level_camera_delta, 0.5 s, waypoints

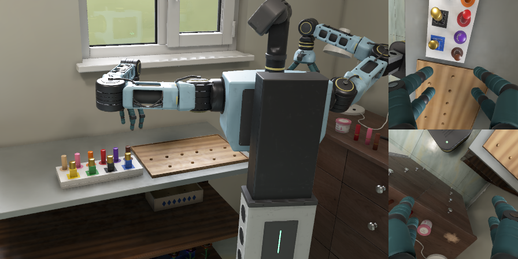R 459 430 1686, 0 100 0, -88 0 48, 112, tips 19 -66 131, 19 66 131, -19 66 131, -19 -66 131. L -228 582 1544, 0 100 -2, -57 1 82, 59, tips 19 37 131, 19 -38 131, -19 -37 131, -19 38 131. Base. Camera 1552, 1 36 93, 100 -3 0

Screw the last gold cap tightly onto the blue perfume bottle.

R500500500r500500500 L500500502500500500501t500501500i500500500m500500500r500500500 B500500500
